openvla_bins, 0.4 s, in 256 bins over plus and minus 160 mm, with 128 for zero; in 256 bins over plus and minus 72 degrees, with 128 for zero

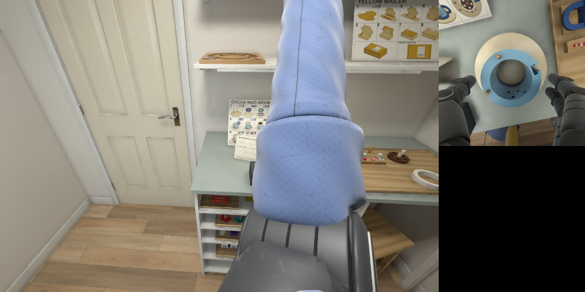R 479 -8 996, 4 79 61, 94 18 -30, 140, tips 0 -82 177, 15 80 178, -15 80 178. Base. Head -60 32. Camera 663, 0 -85 -53

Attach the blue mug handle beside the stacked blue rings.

128 117 121 128 128 128 235 128 128 128 128 128 128 128 128 128 128 128 128 128 128
